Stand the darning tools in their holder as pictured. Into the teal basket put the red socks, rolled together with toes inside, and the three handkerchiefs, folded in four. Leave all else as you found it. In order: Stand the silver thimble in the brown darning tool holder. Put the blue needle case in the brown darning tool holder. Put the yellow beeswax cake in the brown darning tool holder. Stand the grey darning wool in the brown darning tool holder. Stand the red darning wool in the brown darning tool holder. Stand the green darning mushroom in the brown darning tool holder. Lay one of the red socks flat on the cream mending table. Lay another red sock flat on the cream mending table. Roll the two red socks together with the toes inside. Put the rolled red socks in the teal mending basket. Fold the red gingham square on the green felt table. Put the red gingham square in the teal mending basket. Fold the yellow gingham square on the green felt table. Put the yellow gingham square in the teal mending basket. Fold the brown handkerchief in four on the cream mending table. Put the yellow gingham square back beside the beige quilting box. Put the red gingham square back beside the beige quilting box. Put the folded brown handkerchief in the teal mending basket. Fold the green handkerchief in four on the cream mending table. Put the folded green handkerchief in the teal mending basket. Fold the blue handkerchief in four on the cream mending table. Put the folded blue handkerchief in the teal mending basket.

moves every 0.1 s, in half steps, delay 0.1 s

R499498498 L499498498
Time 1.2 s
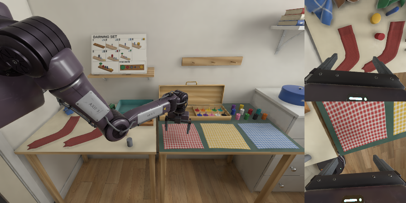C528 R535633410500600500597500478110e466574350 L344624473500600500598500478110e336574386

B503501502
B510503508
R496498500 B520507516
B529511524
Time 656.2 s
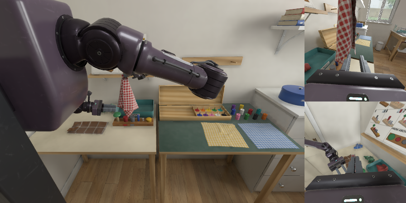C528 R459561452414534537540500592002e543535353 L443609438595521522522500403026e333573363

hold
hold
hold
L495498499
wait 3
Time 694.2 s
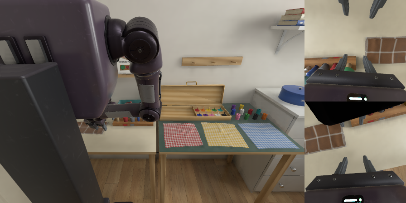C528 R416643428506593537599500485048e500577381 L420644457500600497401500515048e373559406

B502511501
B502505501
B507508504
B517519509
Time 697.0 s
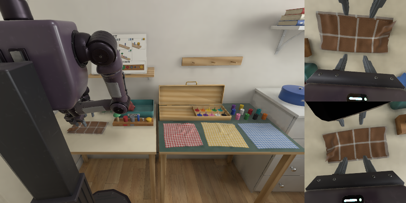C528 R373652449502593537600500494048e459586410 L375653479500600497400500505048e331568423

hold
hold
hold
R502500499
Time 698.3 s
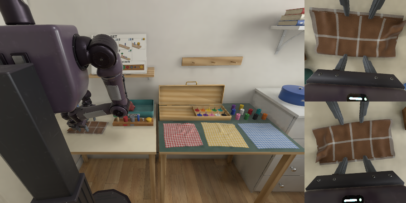C528 R375663448502593537600500494048e458589408 L376661478500600497400500505048e333571422

hold
hold
R501506497 L501502497
R500512496 L498508497
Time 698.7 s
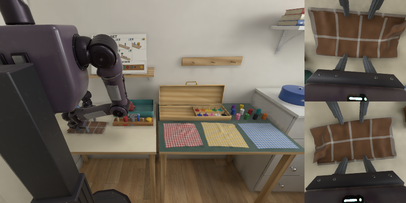C528 R375664448502593537600500494048e458589408 L377662478500600496400500506048e333571422

R498512497 L498512497
R499508498 L501512497
L502510499
L502510499
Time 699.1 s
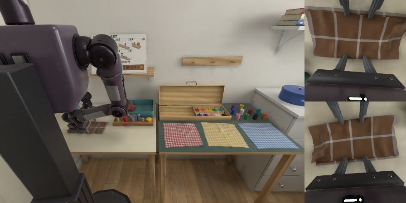C528 R374666448502593537600500494048e457589408 L376665478500600496400500506048e334571422

L500510500
L501508497
L501504497
hold
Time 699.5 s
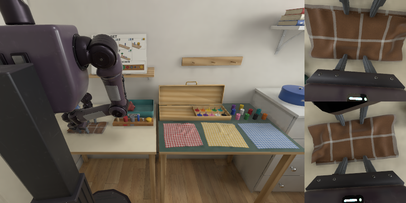C528 R374666448502593537600500494048e457589408 L377667478500600497400500506048e335572422

hold
R503504498500500500490 L498502497500500500490
R503504498500500500490
R502504499500500500490
hold
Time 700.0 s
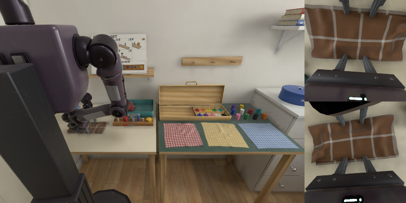C528 R374666448502593537600500494048e457589408 L377667478500600497400500507048e335572422

hold
hold
R503504498500500500490 L501502497500498500490
R503504498500500500490 L501502497500498500490
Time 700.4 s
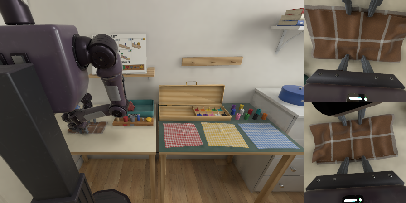C528 R374666448502593537600500494038e457589408 L376667478500600497400500507038e335572422

hold
hold
R503504498499500498495 L498502497500500500494
hold
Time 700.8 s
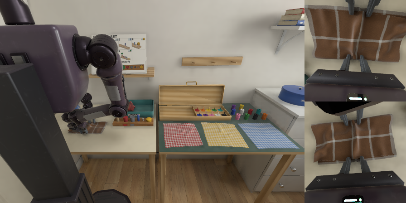C528 R374666448502593538600500494024e457589408 L377667478500600497400500506028e335572422

R502504499500500500500
hold
hold
hold
R503504498500500500490 L499502498500500500490
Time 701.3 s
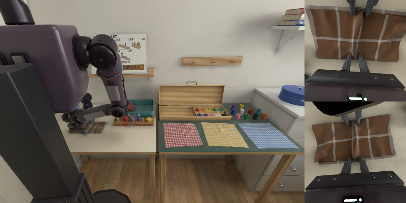C528 R374666448502593538600500494023e457589408 L377667478500600497400500506023e335572422

R503504498500500500490 L501502497500500500490
R502504499500500500490
hold
hold
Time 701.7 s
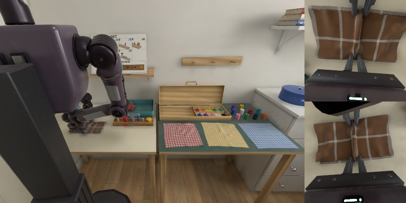C528 R374666448502593538600500494014e457589408 L377667478500600497400500506013e335572422

hold
R503504498499500498493 L498502497500500500494
R503504498499500498493
R503504498500500500504
hold
